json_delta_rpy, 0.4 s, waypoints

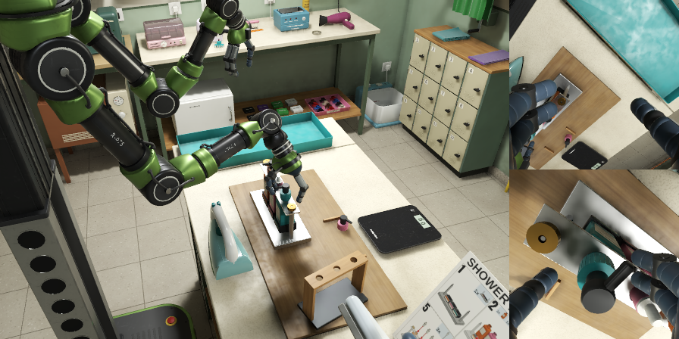R 586 -90 170, 0 1 -100, -65 76 1, 69, tips 0 -44 146, 12 43 147, -12 43 147. L 556 278 434, 0 0 -100, 79 62 0, 69, tips 0 44 146, 12 -43 147, -12 -43 147. Base. Camera 236 -1040 1006, 21 78 -59, 96 -28 -3

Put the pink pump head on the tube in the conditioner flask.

{"right": {"position": {"x": 8.5, "y": -2.0, "z": 77.2}, "rotation": {"roll": 0.4, "pitch": -0.5, "yaw": -12.8}, "grip": 0.56, "thumb": {"thumb_x": 0.0, "thumb_y": -0.4, "thumb_z": 0.0}, "index": {"index_x": 0.0, "index_y": 0.6, "index_z": 0.0}, "middle": {"middle_x": 0.0, "middle_y": 0.5, "middle_z": 0.0}}, "left": {"position": {"x": 0.0, "y": -0.1, "z": -0.1}, "grip": 0.56, "thumb": {"thumb_x": 0.0, "thumb_y": 0.2, "thumb_z": 0.0}, "index": {"index_x": 0.0, "index_y": -0.3, "index_z": 0.0}, "middle": {"middle_x": 0.0, "middle_y": 0.2, "middle_z": -0.3}}, "base": {"forward": 0.0, "left": -0.1, "turn_left": 0.0}}
